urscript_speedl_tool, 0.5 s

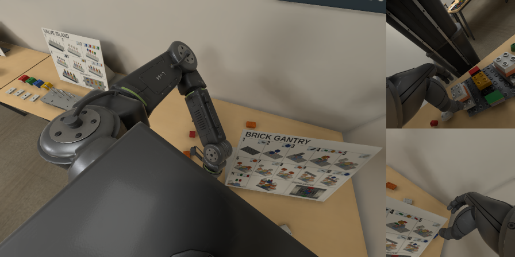R 524 295 111, 0 100 0, 46 0 89, 44, tips 13 11 104, 20 67 105, 6 67 105, -8 34 55, -18 33 50. L 31 553 39, -1 100 0, 31 1 95, 52, tips 13 -7 105, 20 -71 105, 5 -71 105, -8 -34 51, -18 -33 46. Base. Camera 1421, 0 88 48, 100 0 0

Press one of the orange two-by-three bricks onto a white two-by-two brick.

speedl(in_tool([0.001, 0.000, 0.000, 0.00, 0.00, 0.00]), a=5) # right
rq_move(116) # right
set_thumb([0.000, 0.000, 0.000]) # right
set_index([0.000, 0.000, 0.000]) # right
set_middle([0.000, 0.000, 0.000]) # right
set_ring([0.000, 0.000, 0.000]) # right
set_little([0.000, 0.000, 0.000]) # right
speedl(in_tool([0.031, 0.155, -0.074, 0.01, -0.02, -1.06]), a=5) # left
rq_move(84) # left
set_thumb([-0.002, -0.001, 0.000]) # left
set_index([0.000, 0.000, 0.000]) # left
set_middle([0.000, 0.000, 0.000]) # left
set_ring([0.000, 0.000, 0.004]) # left
set_little([0.000, 0.000, 0.003]) # left
set_base([0.000, 0.000, 0.000])
